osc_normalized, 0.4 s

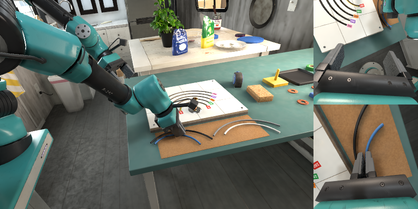R 720 -82 902, 42 -15 -90, -33 -95 0, 5. L 566 144 1049, 51 -46 -73, -56 -82 12, 94. Camera 572 -525 1327, 14 83 -54, 97 -23 -10

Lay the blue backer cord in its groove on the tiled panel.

[0.011, 0.007, 0.146, 0.000, -0.001, 0.015, 0.85, 0.000, 0.000, 0.000, 0.000, 0.000, 0.000, -1.00]
